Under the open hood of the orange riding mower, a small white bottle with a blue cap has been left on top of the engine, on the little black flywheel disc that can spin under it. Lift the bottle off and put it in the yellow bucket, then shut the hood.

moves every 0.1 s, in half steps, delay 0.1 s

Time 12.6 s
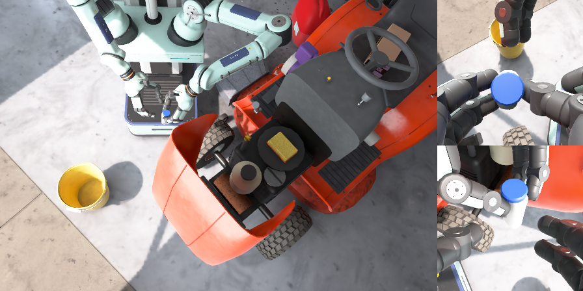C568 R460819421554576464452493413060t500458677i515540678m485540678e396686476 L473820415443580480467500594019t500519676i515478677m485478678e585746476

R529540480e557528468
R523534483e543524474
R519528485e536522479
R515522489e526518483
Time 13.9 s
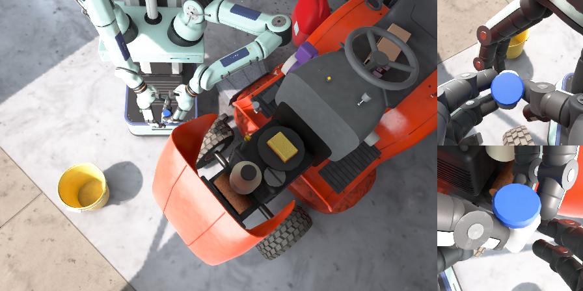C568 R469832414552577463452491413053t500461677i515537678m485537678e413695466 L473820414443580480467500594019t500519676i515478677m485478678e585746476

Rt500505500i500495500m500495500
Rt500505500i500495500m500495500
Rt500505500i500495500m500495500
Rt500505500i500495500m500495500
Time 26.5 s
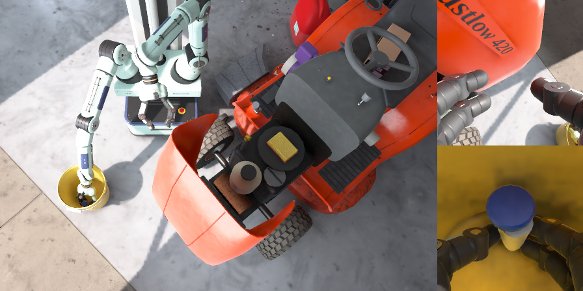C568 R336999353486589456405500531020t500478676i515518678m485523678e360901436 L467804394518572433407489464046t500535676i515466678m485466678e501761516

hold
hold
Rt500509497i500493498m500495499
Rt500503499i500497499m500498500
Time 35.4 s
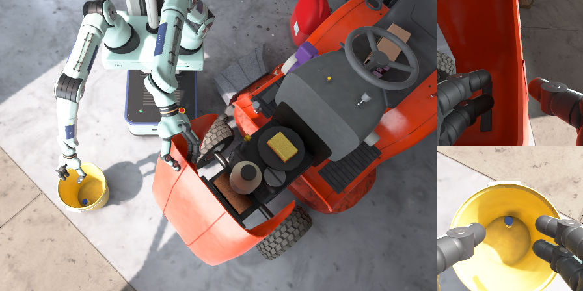C568 R340934367486589456405500531054t500461677i515537678m485538678e375791424 L496757339527568432427468439041t500533677i515470678m485470678e487709475

L569498552499498504500t500492499
L582498561497498506500t500486498
L597496572497498506500t500481497
L606496577497498506500t500476496
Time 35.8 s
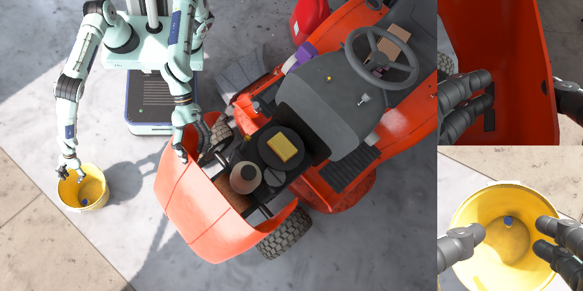C568 R340935368486589456405500531054t500461677i515537678m485538678e375791424 L506756348524566429428463442055t500547679i515470678m485470678e496701486

L604500576499496507500t500474495
L600506575500496506500t500474495
L597512572502498504500t500477495
L592518571502498504500t500480495
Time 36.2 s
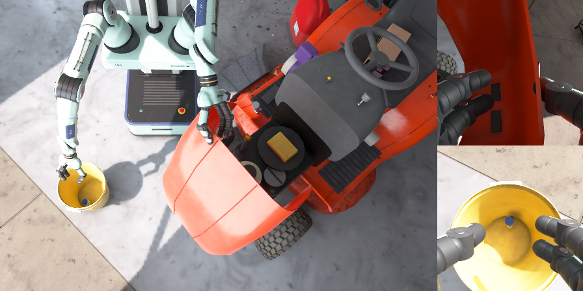C568 R341934367486589456405500531054t500461677i515537678m485538678e375791424 L526752364521563426430456443044t500536677i515470678m485470678e512695503

L588524567502498504500t500482495
R501500499 L584528563502498504500t500485496
R500500500 L578534560503498503500
L576536559503498503500t500490498e599530555
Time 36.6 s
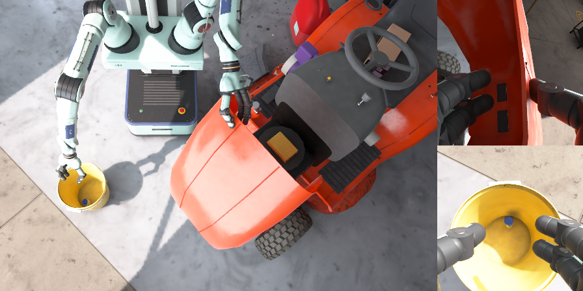C568 R340934367486589456405500531054t500461677i515537678m485538678e375792424 L542753378517561423432451446035t500527675i515470678m485470678e533696519

L579540561503498503500t500491499e588536561
L585544567503498503500t500493499
L588548570502498504500t500494500
L588552567502498504500t500495500
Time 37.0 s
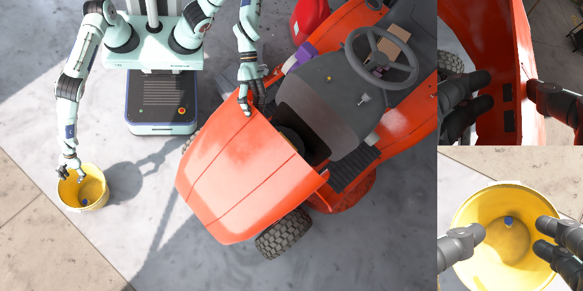C568 R340934368486589456405500531054t500461677i515537678m485538678e375792424 L556755389515559421434447447034t500526675i515470678m485470678e555705534

R501500499 L585554567502498504500t500497500e560552568
L582556564503498506500t500499501e555558567
L581560563503500506500t500501501
L578562560502500504500t500502502
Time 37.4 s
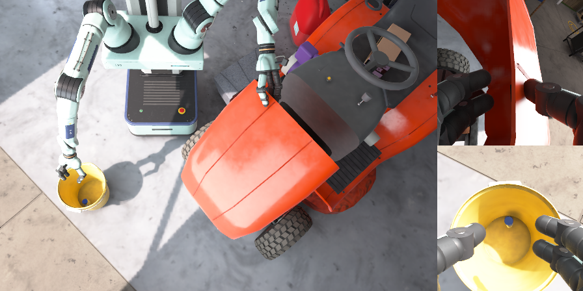C568 R340934368486589456405500531054t500461677i515537678m485538678e375791424 L576763406513557419438441449032t500524675i515470678m485470678e569717551

L575566557502500504500t500504502
L573568556502500504500t500505502e538572556
L569568552502500504500t500507503
L563568547502500504500t500508503
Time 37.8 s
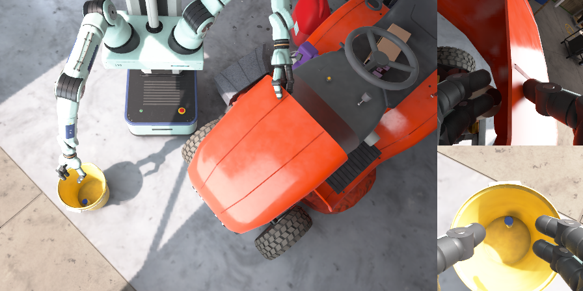C568 R340934368486589456405500531054t500461677i515537678m485538678e375791424 L591771418511555417440437451032t500524675i515470678m485470678e578733566

L557566544502500504500t500510503
L560556541499500501500t500505501
L556544546496500502500t500501500m500501500e516574542
R500502500 L553542543499500501500t500499499i500511498e514572535
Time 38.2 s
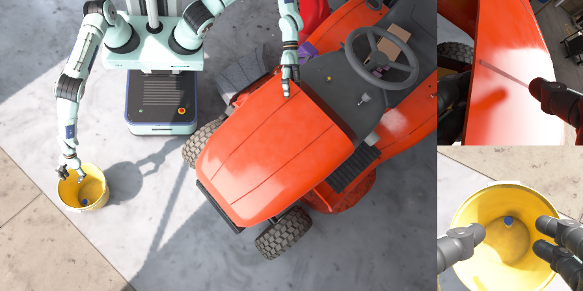C568 R340934368486589456405500531054t500461677i515537678m485538678e375791424 L605786430508554416443433452046t500533678i515461679m485469678e583749576

R500502500 L550536540501500499500i500513498
L544528538505502494500i500514497
L543524536508502491500i500517497
R500500500 L540522536509502490500i500518496
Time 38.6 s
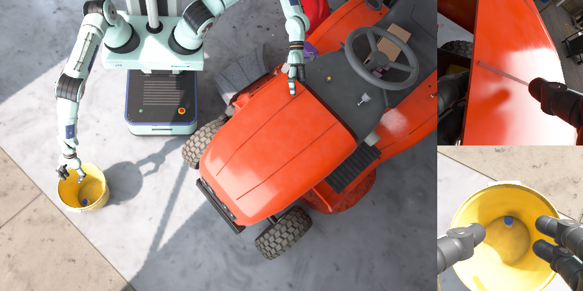C568 R340934368486589456405500531054t500461677i515537678m485538678e375791424 L615796438507554416443433452046t500532677i515460680m485468678e585761582

L536514535508502491500i500519495
L530504530507500493500i500520494
L527494524i500520494
L518490519i500520494
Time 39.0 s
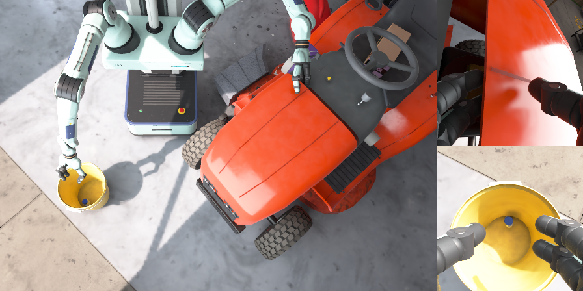C568 R341934367486589456405500531054t500461677i515537678m485538678e375791424 L623800445508558419440438450043t500532677i515464679m485469678e584764584

L519492518
R500500500 L522488520501502499500
L524486522i500505498m500500498
L524484522i500494503e499512507
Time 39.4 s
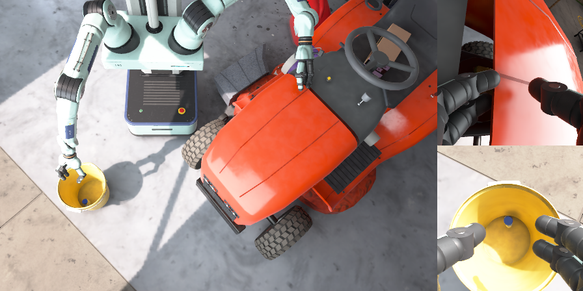C568 R340934368486589456405500531054t500461677i515537678m485538678e375791424 L626798448508559420439439449034t500532677i515482674m485470680e584764585

R500500500 L516484518i500488504
L521478516i500488504
R499498501 L524472522500500500500m500501500
R500498500 L521474519
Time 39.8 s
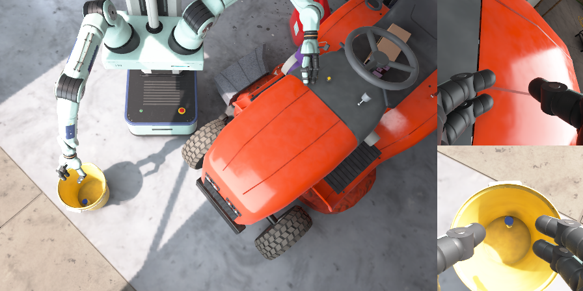C568 R341934367486589456405500531054t500461677i515537678m485538678e375791424 L631794452509559420439440449038t500532677i515475677m485469678e583765586

R501500499 L516480512
hold
hold
L499498501i500499500
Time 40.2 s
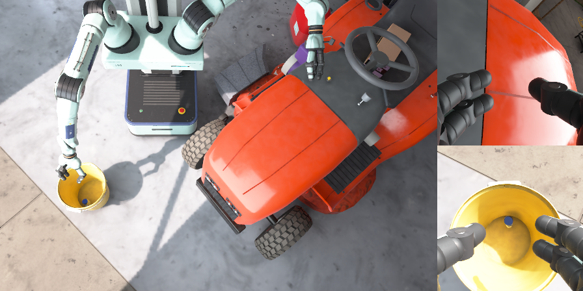C568 R340934367486589456405500531054t500461677i515537678m485538678e375791424 L635789456509559420439440449040t500532677i515470678m485469678e583764586

L499488504501502496500t500504500i500495500m500496500
L499474510504506490500t500507500i500492500m500492500
L498458514505510486500t500510500i500490500m500490500
L495448520506512481500t500511500i500489500m500489500e489476503
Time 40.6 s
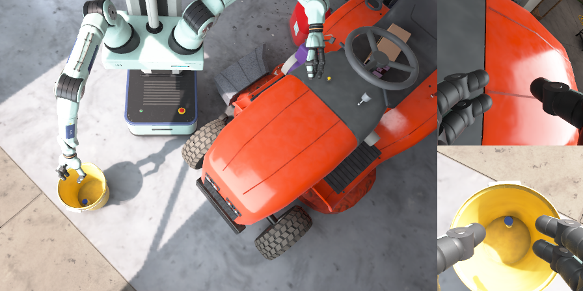C568 R340934367486589456405500531054t500461677i515537678m485538678e375791424 L635787457509560420436443449047t500536677i515466678m485466678e582762586

L488440522507514477500t500511500i500489500m500489500e483472506
L478436524507516474500t500511500i500488500m500488500e478466510
L464438524509516473500t500509500i500491500m500491500e470464516
L452446526509516473500e466466520
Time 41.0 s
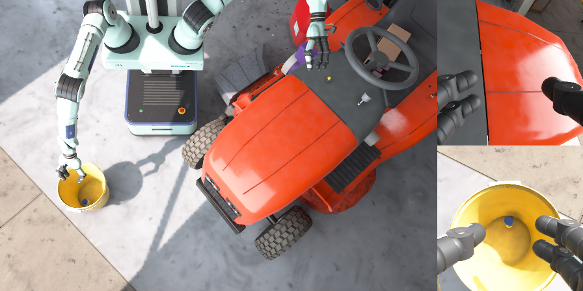C568 R340934367486589456405500531054t500461677i515537678m485538678e375791424 L632775461511562422423456454074t500549677i515453678m485453678e578756587

L440454527510516474500e463470526
L433456526510518474500
L432458524509518473500
L435460524509518473500
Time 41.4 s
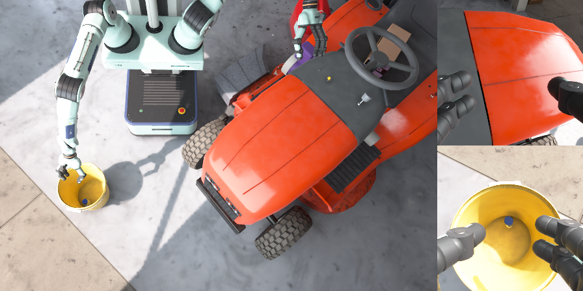C568 R340934367486589456405500531054t500461677i515537678m485538678e375791424 L622765466515565425412474460084t500554677i515448678m485448678e570749593

L442466523507516477500e468486520
L451470518508512483500e477490514
L464478513505510488500
L473484508504508490500
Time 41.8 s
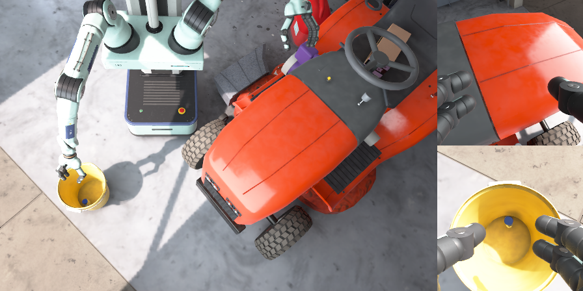C568 R340934367486589456405500531054t500461677i515537678m485538678e375791424 L609757471519566427405494470084t500554677i515448678m485448678e563745597

L485492505
hold
hold
hold
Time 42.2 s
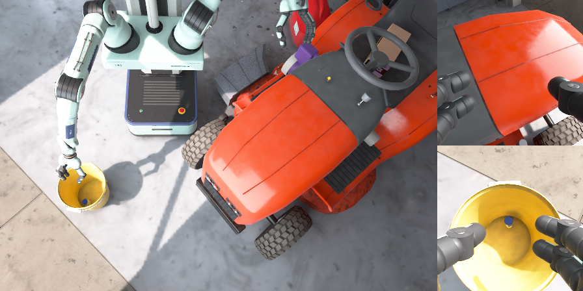C568 R340934367486589456405500531054t500461677i515537678m485538678e375791424 L604754473520567428404500473084t500554677i515448678m485448678e561744598

hold
hold
hold
hold
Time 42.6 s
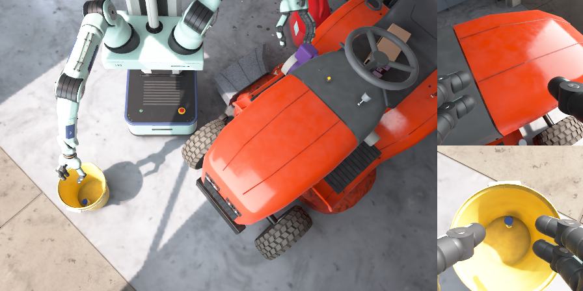C568 R340934367486589456405500531054t500461677i515537678m485538678e375791424 L604755473520567428404500474084t500554677i515448678m485448678e561744598

hold
hold
hold
hold
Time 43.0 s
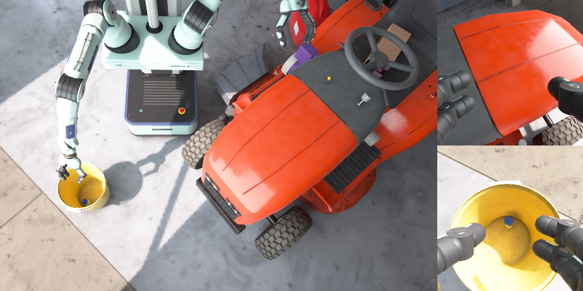C568 R340934367486589456405500531054t500461677i515537678m485538678e375791424 L604755473520567428404500474084t500554677i515448678m485448678e561744598

done
